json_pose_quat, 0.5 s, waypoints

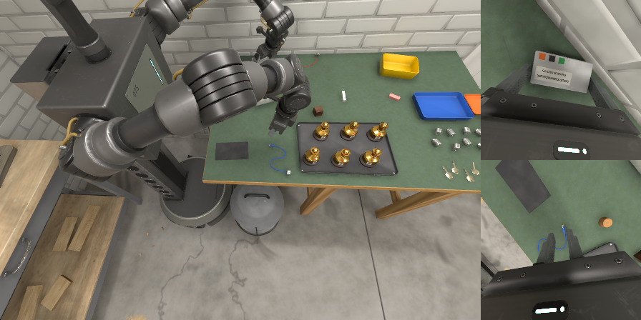R 526 -28 116, -25 8 -97, 33 95 0, 24. L 494 491 21, -26 38 -89, 83 56 0, 110. Base. Camera 474 -464 737, -9 44 -89, 100 5 -7
{"right": {"position": [0.526, -0.028, 0.116], "rotation": [0.129, -0.164, -0.978, -0.019], "gripper": 0.024}, "left": {"position": [0.494, 0.491, 0.021], "rotation": [0.207, -0.455, -0.859, -0.109], "gripper": 0.110}, "base": [0.000, 0.000, 0.000]}

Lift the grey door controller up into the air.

{"left": {"position": [0.495, 0.490, 0.022], "gripper": 0.088}}
